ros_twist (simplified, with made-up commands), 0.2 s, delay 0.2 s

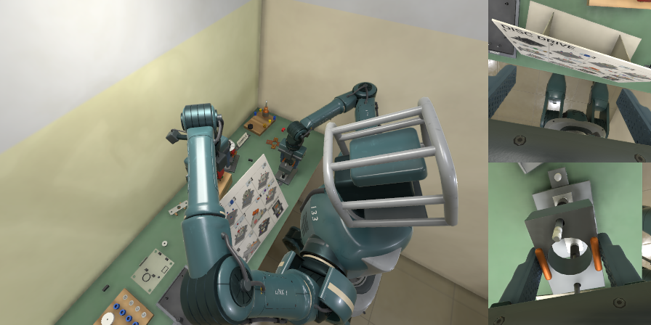R 319 -272 92, 0 1 -100, -100 0 0, 58. L 394 138 432, 0 0 -100, 0 -100 0, 110. Base. Camera 127 376 958, 34 -50 -80, -84 -55 -1

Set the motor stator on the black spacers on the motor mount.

right_twist: {linear: {x: 0.000, y: 0.000, z: -0.022}, angular: {x: 0.00, y: 0.00, z: 0.00}}
right_gripper: {position: 0.048}
left_twist: {linear: {x: 0.000, y: 0.000, z: 0.000}, angular: {x: 0.00, y: 0.00, z: 0.00}}
left_gripper: {position: 0.110}
cmd_vel: {linear: {x: 0.000, y: 0.000}, angular: {z: 0.00}}
